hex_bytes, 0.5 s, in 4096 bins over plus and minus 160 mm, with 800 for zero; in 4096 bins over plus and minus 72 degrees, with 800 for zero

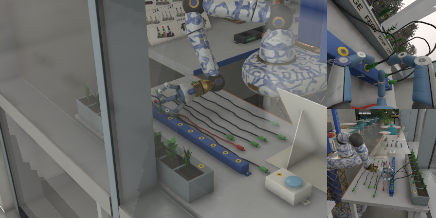R -64 943 1826, -92 14 -37, -39 -50 78, 36, tips 0 -26 132, 24 14 133, -22 13 133. Base. Camera 1013, -2 47 88, 100 5 0

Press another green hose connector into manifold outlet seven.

81480C77F800800800C2A8008008007F37FA7FE800800800800800800
